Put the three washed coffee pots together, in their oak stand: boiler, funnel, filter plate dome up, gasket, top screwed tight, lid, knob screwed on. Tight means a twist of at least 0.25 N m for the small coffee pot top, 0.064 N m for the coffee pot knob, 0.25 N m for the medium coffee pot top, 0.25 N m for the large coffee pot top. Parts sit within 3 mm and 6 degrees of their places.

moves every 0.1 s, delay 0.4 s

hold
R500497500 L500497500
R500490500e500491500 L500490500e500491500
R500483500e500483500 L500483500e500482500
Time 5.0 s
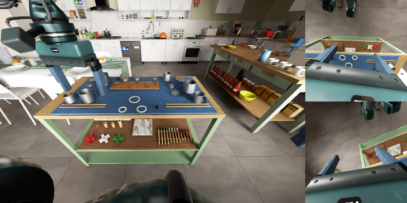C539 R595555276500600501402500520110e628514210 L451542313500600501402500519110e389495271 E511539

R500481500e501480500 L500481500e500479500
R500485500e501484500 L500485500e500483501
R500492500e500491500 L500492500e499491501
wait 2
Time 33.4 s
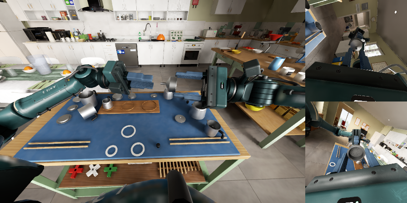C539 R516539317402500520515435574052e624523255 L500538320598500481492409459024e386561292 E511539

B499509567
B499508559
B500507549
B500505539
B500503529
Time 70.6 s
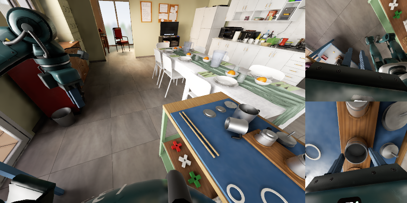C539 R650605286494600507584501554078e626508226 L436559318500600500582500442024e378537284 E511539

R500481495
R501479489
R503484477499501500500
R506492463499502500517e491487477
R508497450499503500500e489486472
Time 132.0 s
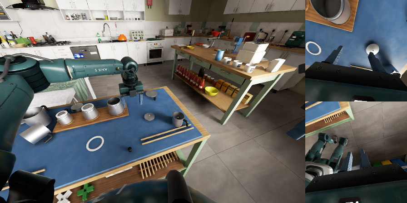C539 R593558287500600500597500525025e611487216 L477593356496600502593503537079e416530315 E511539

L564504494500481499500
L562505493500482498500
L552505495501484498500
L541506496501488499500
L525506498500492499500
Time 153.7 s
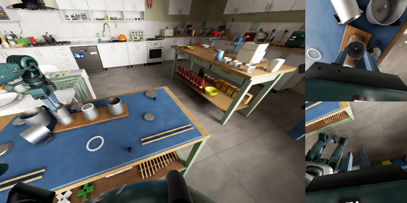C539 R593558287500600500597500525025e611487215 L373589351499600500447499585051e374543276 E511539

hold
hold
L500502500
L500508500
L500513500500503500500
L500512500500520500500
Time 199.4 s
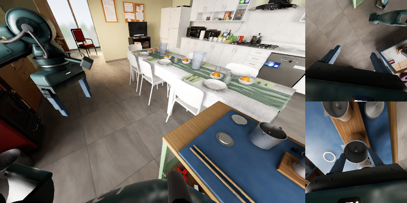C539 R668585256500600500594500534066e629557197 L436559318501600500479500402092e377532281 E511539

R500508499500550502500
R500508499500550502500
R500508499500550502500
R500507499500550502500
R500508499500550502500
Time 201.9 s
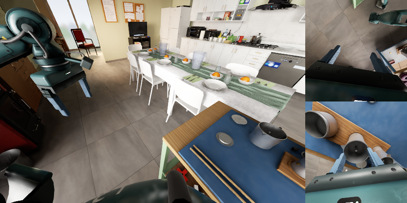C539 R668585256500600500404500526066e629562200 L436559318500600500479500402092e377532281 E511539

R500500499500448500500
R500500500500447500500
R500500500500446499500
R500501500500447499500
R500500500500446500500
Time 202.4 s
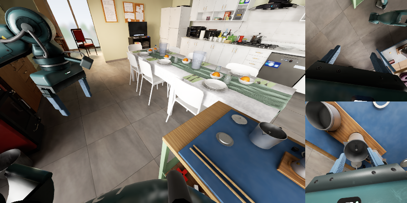C539 R668584256499600500400500496066e629558198 L436559318500600500479500402092e377532281 E511539

R500500500500446500500e500496498
R500500500500446500500
R500500500500447500500
R500500500501447500500
R500500500501446500500
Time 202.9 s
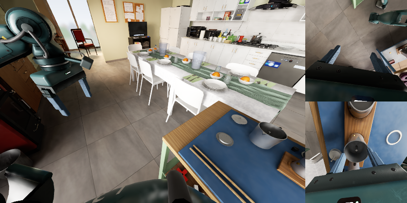C539 R668584256500600500448500415066e629557198 L436559318500600500479500402092e377532281 E511539

R500500499500446499500
R500500500500446499500
R500501500500447500500e500495497
R500501500500451500500
R500500500500468500500
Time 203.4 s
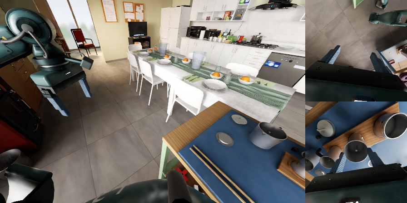C539 R668584256500600500542500409066e629557198 L436559318500600500479500402092e377532281 E511539

hold
R500500500500498500500
R500500500
hold
R500501500
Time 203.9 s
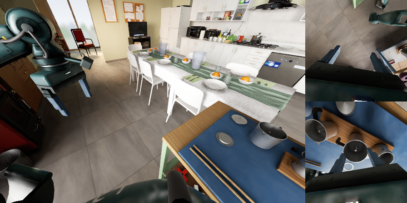C539 R668584256500600499596499472066e629555197 L436559318500600500479500402092e377532281 E511539

R500506500
R500512500
R500512499
R500513499500503500500
R501514499500520501500
R501516499500539501500
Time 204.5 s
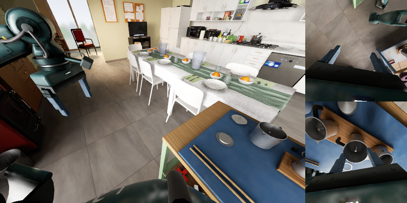C539 R668585256501600499597499474066e629555197 L436559318500600500479500402092e377532281 E511539

R500516499499548501500
R500517500499549501500
R501517500500550502500
R501517500500550502500
R501517500500550501500
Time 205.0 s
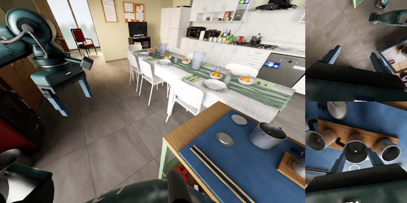C539 R668586256502600500581499442066e630556197 L436559318501600500479500402092e378532281 E511539

R501517500501548501500
R501517500501541501500
R502517501501532501500
R502517501501527501500
R502517501501526501500
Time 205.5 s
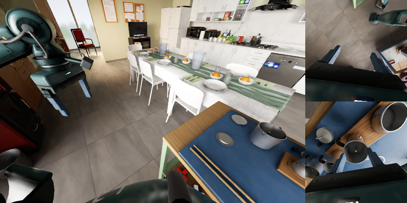C539 R668586256502600499505499400066e630558198 L436559318501600500479500402092e378532281 E511539

R502517501501526501500
R502517500501527501500
R502517500501527501500
R502503501500499500500
hold
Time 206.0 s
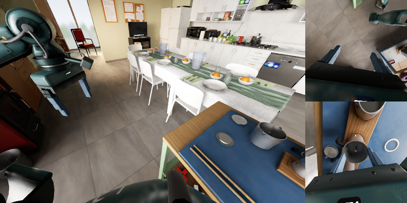C539 R668586256501600499452499412066e630559198 L436559318501600500479500402092e378532281 E511539

hold
hold
hold
R501495500e501494499
R501488498e502489499
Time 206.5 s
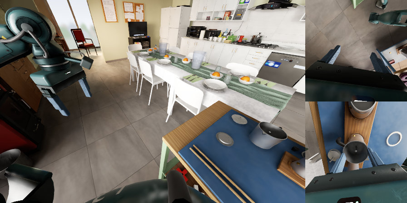C539 R668585256501600499441499419066e629559198 L436559318500600500479500402092e377532281 E511539

R502482492500499500500e501490497
R504483483500498500460e499489491
R509490469500497500460e494492480
R512497454500495500460e489497471
R515505443500493500468e485504468
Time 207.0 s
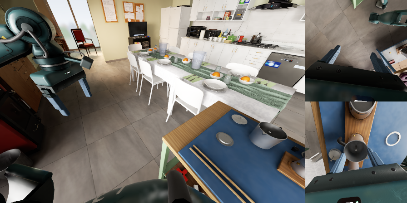C539 R668581255501600499442499419066e629556197 L436559318500600500479500402092e377532281 E511539

R516510439500493500500e483509470
R516516438500493500500e482513473
R516521439500493500500e483517479 L500501500
R516524439500493500500
R516524440500493500500
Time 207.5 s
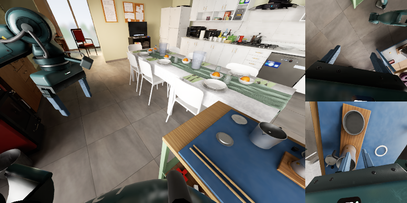C539 R673580234501600499449500414029e625555187 L436559318500600500479500402092e377532281 E511539

R516526440499493500500e488510489
R515529442499493500500e491509493
R515532443500493500500e494506495
R515531445500493499500e498506500
R513527453500494499500
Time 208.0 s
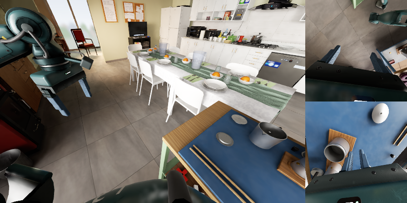C539 R681591201500600500460500408020e616561175 L436559318500600500479500402092e377532281 E511539

R511522463499495499500e505499505
R508514476499497499500e505500506
R505508488e505501505
R503503496e503501503
hold
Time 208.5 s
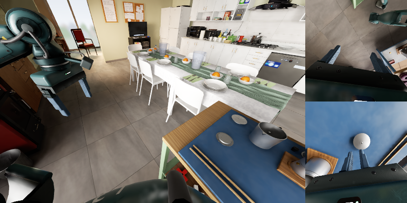C539 R688606172499600500472500404020e614564174 L436559318500600500479500402092e377532281 E511539

R500500500500500500500
hold
hold
hold
hold
R499505501
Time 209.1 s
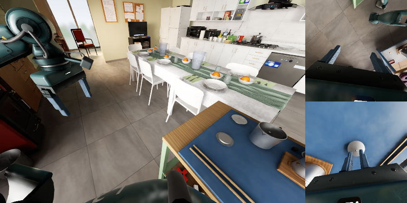C539 R689609167500600500473500404020e615564176 L436559318500600500479500402092e377532281 E511539

R498510502
R498514502
R499515501
R499513500
R499509500
hold
R500501500
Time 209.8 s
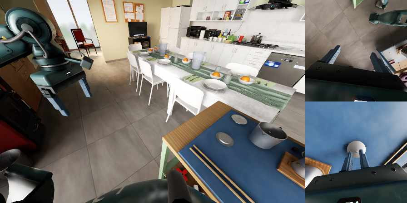C539 R689613168500600500473500404020e615566176 L436559318500600500479500402092e377532281 E511539

hold
R500500500500500500480
hold
hold
hold
hold
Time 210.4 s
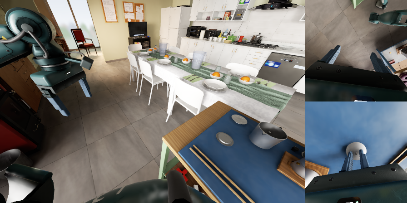C539 R689617168500600500473500404020e614568176 L436559318500600500479500402092e377532281 E511539

hold
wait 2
R499493502
R497486507500499500500
R491478519
R486473531500499500500
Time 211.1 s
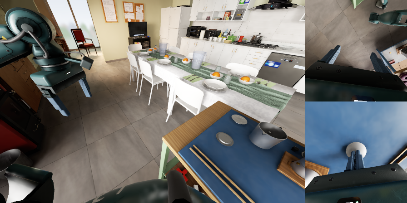C539 R689616168500600500473500404003e614568176 L436559318500600500479500402092e377532281 E511539

R482470540500498500500e494509498
R480469544500498501500e497509502
R483474538500498501500
R488479531
R494479530501498501500e507490503
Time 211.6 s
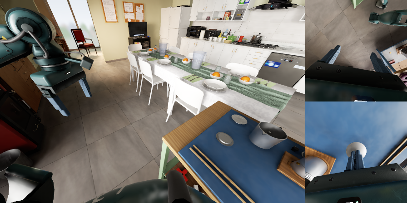C539 R685606177500600499475499403003e611569173 L436559318500600500479500402092e377532281 E511539

R499478533e511481503
R503476540500498500500e516477508
R506476547500498500500e520477516
R507477552500498500500e522478522
R506480552501498500500e522481526
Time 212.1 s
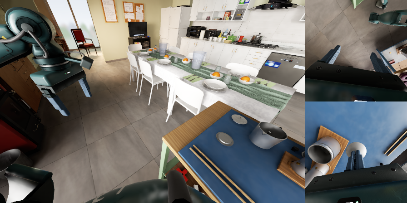C539 R678593196500600500478500402003e612569174 L436559318500600500479500402092e377532281 E511539

R503482550501498500500e519483526
R500484546500498500500
R496487542500498500500
R492490540
R488494539501498500500
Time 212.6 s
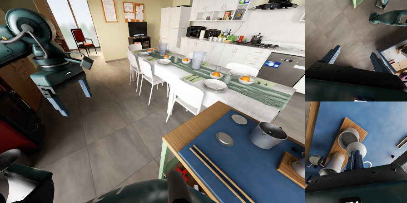C539 R681582222500600500482500402003e622558183 L436559318500600500479500402092e377532281 E511539

R485496539
R481498540500498500500
R476499541e506496517
R471499540500498500500e504498514
R468499538
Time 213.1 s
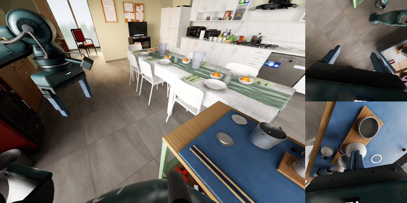C539 R678577244500600500485500401003e629552194 L436559318500600500479500402092e377532281 E511539

R465500535501498501500
R461502533501498501500
R456506533500498501500
R454511532500498501500
R459514527
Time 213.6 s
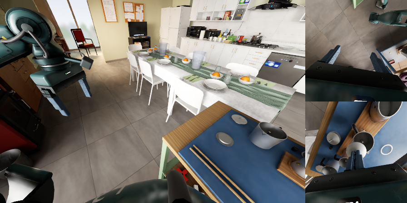C539 R661576267500600499488500401003e632548203 L436559318500600500479500402092e377532281 E511539

R467514521501499500500
R480511513
R490508507500499501500
R496504502
hold
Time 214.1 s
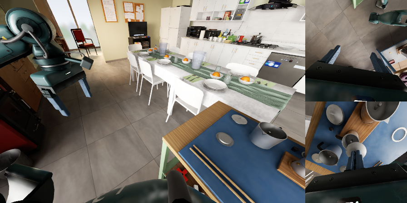C539 R642581282500600499491499400003e633544209 L436559318500600500479500402092e377532281 E511539

R500500500
hold
hold
hold
hold
R507500500
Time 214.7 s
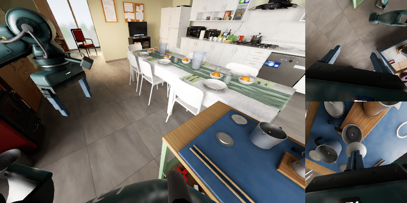C539 R637583285499600500492500400003e633542211 L436559318500600500479500402092e377532281 E511539

R514501500
R522502499
R526502499
R521502499
R513502500
R506504500
R501508500
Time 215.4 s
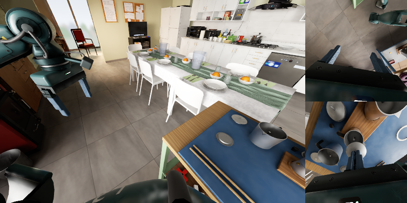C539 R643584284499600500492499400003e634542211 L436559318500600500479500402092e377532281 E511539

R500510500
R500510500
R500506500
hold
R500501500
